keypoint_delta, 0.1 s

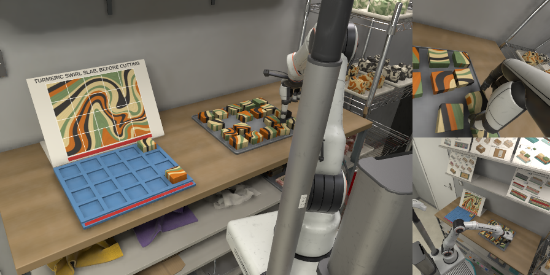R 358 677 1362, 0 100 0, 21 0 98, 44, tips 21 22 177, 21 110 178, 9 63 94, -14 59 84, -30 58 76. Base. Camera 724, 2 52 86, 100 -4 0

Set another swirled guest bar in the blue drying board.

R482468489504500513497500484t500505500i501493499m500500500r500500500l501500500 B500500500
